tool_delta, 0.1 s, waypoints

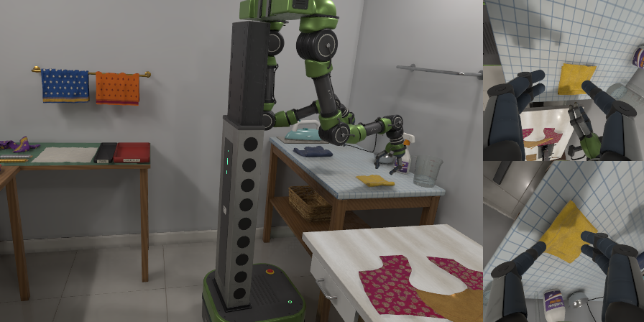R 739 530 1731, -19 95 26, -84 -29 45, 53, tips 0 -36 146, 12 34 147, -12 35 147. L 590 441 1881, 24 97 -2, 93 -23 29, 56, tips 0 37 146, 12 -36 147, -12 -36 146. Base. Camera 1478, 2 30 96, 100 -6 0

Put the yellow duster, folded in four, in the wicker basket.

R500502501503503488501t500499500i500500500m500499500 L490506516500500500501t500500500i500500500m500500500 B500501500
